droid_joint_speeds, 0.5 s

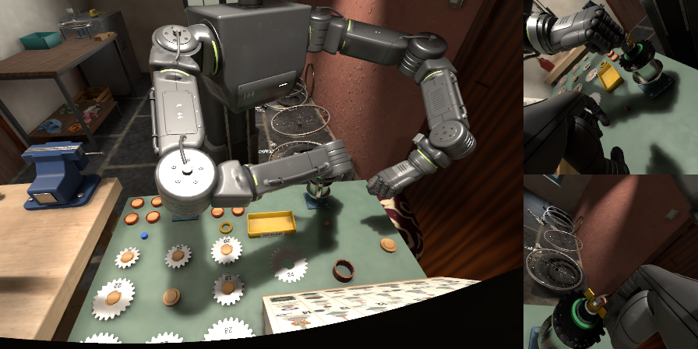R joints 65 28 -90 107 106 -48 -49, 325 74 950, -18 20 -96, -38 89 26, 0, tips 18 37 68, 14 45 106, 5 36 62, -8 34 55, -19 33 50. L joints 82 41 -104 86 124 -64 -88, 468 133 929, 0 0 -100, 50 87 0, 19, tips 14 -18 91, 14 -61 92, 5 -36 62, -9 -33 55, -18 -33 50. Torso joints 790. Base. Camera 637 -395 1404, -60 44 -66, 59 80 0

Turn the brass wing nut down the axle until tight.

[0.00, 0.01, 0.00, 0.01, 0.00, 0.00, 0.00, 1.00, 0.000, 0.000, 0.000, -0.001, 0.003, 0.000, 0.000, 0.000, 0.000, 0.000, 0.000, 0.000, 0.000, 0.000, 0.000, 0.00, 0.00, 0.00, 0.01, 0.00, 0.00, 0.01, 0.77, 0.000, 0.000, 0.000, 0.000, 0.000, 0.000, 0.000, 0.000, 0.000, 0.000, 0.000, 0.000, 0.000, 0.000, 0.000, 0.000, 0.000, 0.000, 0.000]
